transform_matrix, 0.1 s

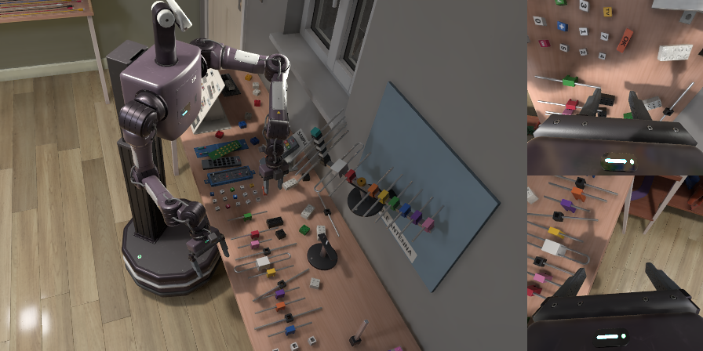R 436 -400 108, 45 -19 -88, -39 -92 0, 110. L 499 16 113, 11 -10 -99, 66 75 0, 50. Base. Camera 797 -1141 1448, -20 66 -73, 92 37 9
right matrix: 0.806 -0.390 0.446 0.436 -0.342 -0.921 -0.186 -0.400 0.483 -0.003 -0.875 0.108; gripper: 0.110
left matrix: -0.745 0.658 0.113 0.499 0.651 0.753 -0.095 0.016 -0.148 0.003 -0.989 0.113; gripper: 0.050
base: 0.000 0.000 0.000

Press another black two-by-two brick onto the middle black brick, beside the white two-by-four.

right matrix: 0.806 -0.389 0.446 0.437 -0.342 -0.921 -0.185 -0.400 0.483 -0.004 -0.876 0.108
left matrix: -0.749 0.645 0.153 0.531 0.632 0.764 -0.126 -0.026 -0.198 0.002 -0.980 0.105
